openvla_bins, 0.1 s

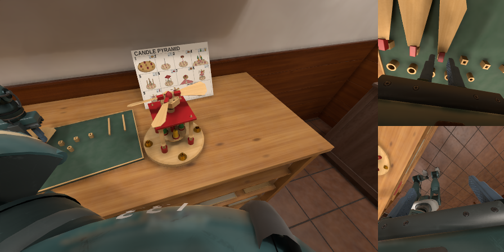R 402 -86 109, 0 70 72, 92 28 -27, 110. L -619 58 629, 3 74 67, 93 -27 26, 26. Base. Head 23 46. Camera 553, 0 -70 -72

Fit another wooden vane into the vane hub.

128 128 128 128 128 128 255 128 132 131 128 128 128 60 128 128 128 128 128
